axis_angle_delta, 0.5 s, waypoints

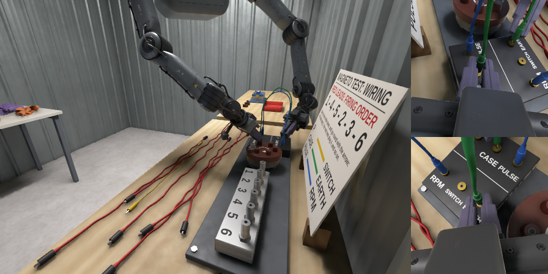R 382 126 83, -5 72 -69, 100 7 0, 10. L 413 246 87, 29 -84 -45, -94 -33 0, 10. Base. Camera 982 -361 396, -85 36 -39, 39 92 -2

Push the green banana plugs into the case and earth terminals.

right position: -0.2 -0.3 -1.7; rotation: -0.99 -0.10 0.06 1.2; gripper: 0.0
left position: -0.3 0.2 -1.6; rotation: 0.88 0.46 -0.06 1.3; gripper: 0.0
base: 0.0 0.0 0.0
